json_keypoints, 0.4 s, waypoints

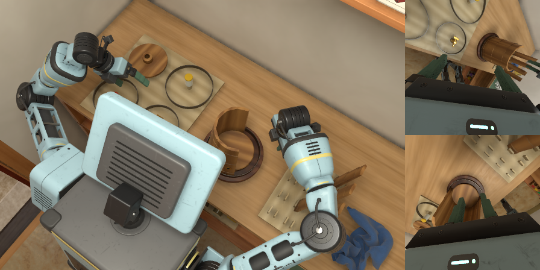R 519 -193 1156, 5 5 -100, -65 -76 -7, 36. L 393 310 1216, 25 -42 -87, 26 -84 48, 110. Base. Camera 22 -234 2292, 30 21 -93, 57 -82 0
{"right": {"points": [513.0, -199.1, 1275.9, 536.6, -172.3, 1158.0, 500.6, -214.7, 1154.4]}, "left": {"points": [362.5, 360.1, 1321.1, 409.5, 255.2, 1247.6, 375.6, 364.1, 1185.3]}, "base": [0.0, 0.0, 0.000]}

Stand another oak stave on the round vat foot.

{"right": {"points": [476.4, -342.6, 1276.6, 483.5, -307.3, 1158.8, 472.4, -361.7, 1155.0]}, "left": {"points": [362.4, 359.9, 1321.6, 409.5, 255.1, 1248.0, 375.6, 364.1, 1185.9]}, "base": [-0.1, -0.1, 0.000]}
